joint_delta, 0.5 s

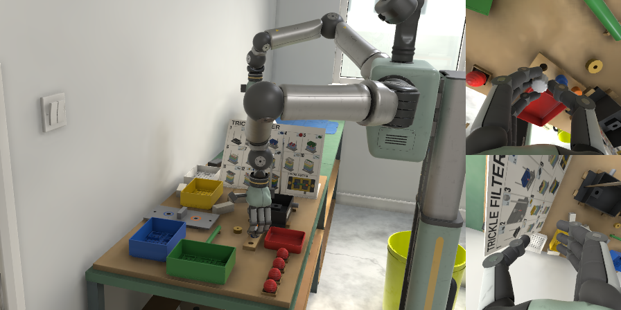R joints 132 38 -140 90 -70 32 17, 574 -340 330, -1 -1 -100, -45 89 0, 44, tips 0 -32 145, 23 30 147, 0 30 147, -23 30 147. L joints 95 34 -122 115 -61 -9 -69, 432 166 84, 1 0 -100, 54 -84 1, 22, tips 0 15 143, 23 -11 144, 0 -25 148, -23 -11 144. Torso joints 770. Base. Camera 151 1503 739, 25 -92 -29, -96 -28 4

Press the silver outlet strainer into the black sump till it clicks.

R499500500500500500500501t500500500i500501500m500501500r500501500 L493370571593430492906487t500504501i500494502m500509498r500494502 B500500500
